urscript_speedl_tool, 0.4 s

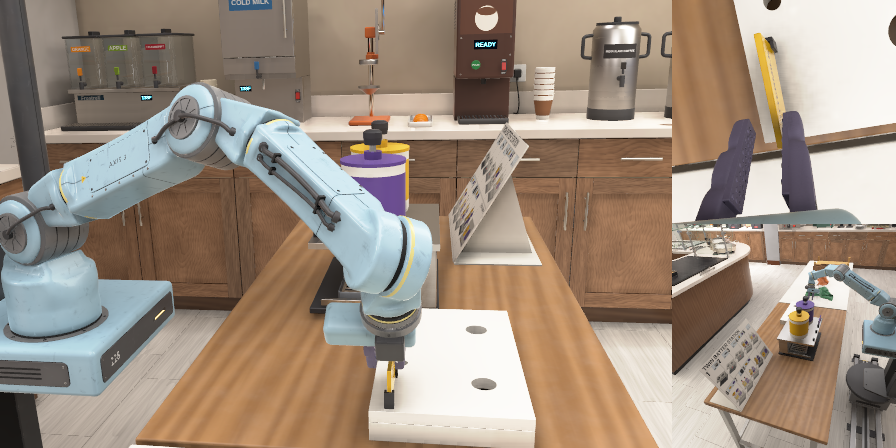R 61 375 732, 8 87 50, 99 -1 -15, 22. Base. Camera 477, -1 26 96, 100 3 0

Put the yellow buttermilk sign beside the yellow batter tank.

speedl(in_tool([-0.015, -0.005, 0.026, 0.01, 0.00, 0.00]), a=5)
rq_move(177)
set_base([0.000, 0.000, 0.000])
